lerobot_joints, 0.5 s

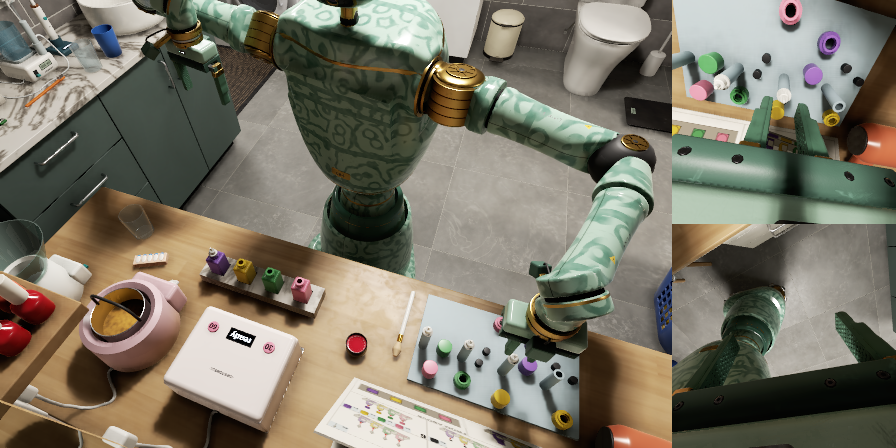R joints 148 74 -97 141 -99 130 -156, 289 -281 284, 0 0 -100, 0 -100 0, 110. L joints 107 87 -96 94 125 -109 55, 429 544 122, 0 0 -100, -21 98 0, 26. Torso joints 252. Base. Camera 792 431 805, -50 -36 -79, -54 84 -4
{"right_j1.pos": 147.6, "right_j2.pos": 73.9, "right_j3.pos": -97.3, "right_j4.pos": 140.5, "right_j5.pos": -99.4, "right_j6.pos": 129.5, "right_j7.pos": -156.5, "right_grip.pos": 100, "left_j1.pos": 107.2, "left_j2.pos": 86.7, "left_j3.pos": -95.9, "left_j4.pos": 94.1, "left_j5.pos": 125.2, "left_j6.pos": -109.0, "left_j7.pos": 54.7, "left_grip.pos": 24, "t1.pos": 252.2, "forward.pos": 0.0, "left.pos": 0.0, "turn_left.pos": 0.0}

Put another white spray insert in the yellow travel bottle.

{"right_j1.pos": 147.6, "right_j2.pos": 73.9, "right_j3.pos": -97.3, "right_j4.pos": 140.5, "right_j5.pos": -99.4, "right_j6.pos": 129.5, "right_j7.pos": -156.5, "right_grip.pos": 100, "left_j1.pos": 105.2, "left_j2.pos": 86.7, "left_j3.pos": -96.7, "left_j4.pos": 94.3, "left_j5.pos": 122.7, "left_j6.pos": -105.0, "left_j7.pos": 53.0, "left_grip.pos": 24, "t1.pos": 252.2, "forward.pos": 0.3, "left.pos": -0.2, "turn_left.pos": 0.0}
